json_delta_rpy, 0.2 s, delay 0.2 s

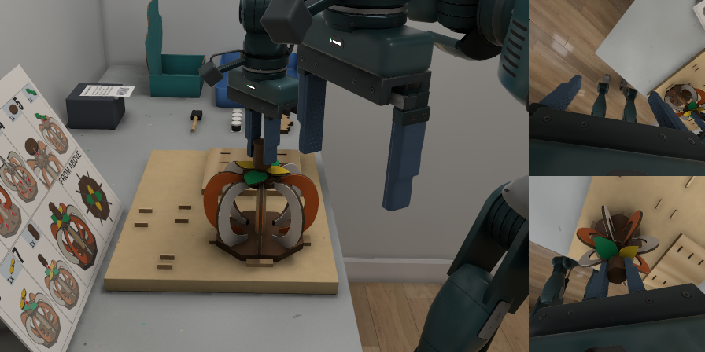R 384 -275 176, 1 0 -100, 21 -98 0, 26. L 512 94 338, 0 0 -100, 0 -100 0, 110. Base. Camera 820 475 563, -45 -77 -44, -87 50 2

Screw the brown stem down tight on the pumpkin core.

{"right": {"position": {"x": 0.5, "y": 0.4, "z": -0.1}, "rotation": {"roll": 0.0, "pitch": 0.2, "yaw": -23.0}, "grip": 0.00}}
